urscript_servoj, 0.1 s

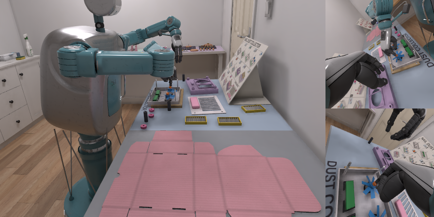R joints 99 -9 -90 102 50 -78 70, 393 189 67, 0 0 -100, 71 71 0, 0, tips 21 44 81, 16 56 127, 6 43 75. L joints 88 86 -56 114 120 -77 -42, 431 335 167, 0 0 -100, -34 94 0, 22, tips 15 -28 125, 24 -66 126, 7 -66 125. Torso joints 169. Base. Camera 513 -971 418, -13 91 -39, 99 11 -6
servoj([1.7340, -0.1568, -1.5705, 1.7883, 0.8796, -1.3571, 1.2144]) # right
rq_move(255) # right
set_thumb([0.021, 0.044, 0.081]) # right
set_index([0.016, 0.056, 0.127]) # right
set_middle([0.006, 0.043, 0.075]) # right
servoj([1.5295, 1.5069, -0.9840, 1.9924, 2.0956, -1.3412, -0.7265]) # left
rq_move(195) # left
set_thumb([0.015, -0.028, 0.125]) # left
set_index([0.024, -0.066, 0.126]) # left
set_middle([0.007, -0.066, 0.125]) # left
set_torso([0.169])
set_base([0.000, 0.000, 0.0000])

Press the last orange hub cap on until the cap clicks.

servoj([1.7519, -0.1595, -1.5449, 1.7900, 0.9038, -1.3762, 1.2050]) # right
set_thumb([0.022, 0.044, 0.081]) # right
set_index([0.015, 0.064, 0.128]) # right
set_middle([0.005, 0.044, 0.075]) # right
rq_move(194) # left
set_base([0.000, 0.000, -0.0001])
